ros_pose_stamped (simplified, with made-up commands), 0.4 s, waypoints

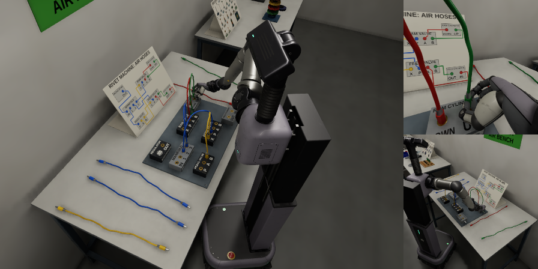R 257 -539 67, 68 29 -67, 38 -93 -1, 4, tips 16 27 91, 16 48 92, 5 38 52, -8 37 46. Base. Camera 358 656 1118, -9 -65 -76, -100 9 4
pose: {position: {x: 0.2565, y: -0.5389, z: 0.0671}, orientation: {x: -0.898, y: -0.173, z: -0.396, w: 0.083}}
gripper: {position: 0.0036}
thumb: {thumb_x: 0.0160, thumb_y: 0.0267, thumb_z: 0.0906}
index: {index_x: 0.0157, index_y: 0.0478, index_z: 0.0916}
middle: {middle_x: 0.0050, middle_y: 0.0381, middle_z: 0.0521}
ring: {ring_x: -0.0084, ring_y: 0.0368, ring_z: 0.0465}
base: {forward: 0.0000, left: 0.0000, turn_left: 0.000}

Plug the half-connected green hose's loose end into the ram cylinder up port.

pose: {position: {x: 0.2568, y: -0.5379, z: 0.0633}, orientation: {x: -0.898, y: -0.173, z: -0.395, w: 0.085}}
gripper: {position: 0.0000}
thumb: {thumb_x: 0.0190, thumb_y: 0.0538, thumb_z: 0.0707}
index: {index_x: 0.0213, index_y: 0.0252, index_z: 0.0721}
middle: {middle_x: 0.0050, middle_y: 0.0381, middle_z: 0.0513}
ring: {ring_x: -0.0083, ring_y: 0.0368, ring_z: 0.0465}
base: {forward: 0.0000, left: -0.0001, turn_left: 0.000}
